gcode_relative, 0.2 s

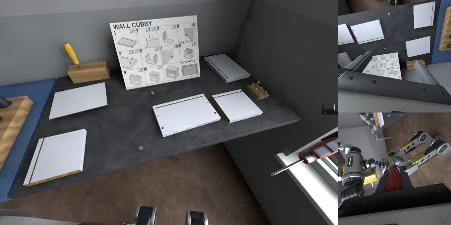R 280 -342 952, -39 85 -34, 19 -29 -94, 27. L 479 200 1278, 0 2 -100, 2 100 2, 110. Base. Head 5 50. Camera 116 6 1276, 63 5 -77, 9 -100 0

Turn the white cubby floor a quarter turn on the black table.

T1 G91 G1 X0.0 Y0.0 Z0.0 A0.0 B0.0 C0.0 S16.7
T2 G91 G1 X-1.0 Y1.6 Z-45.9 A3.8 B1.7 C-4.3 S110.0
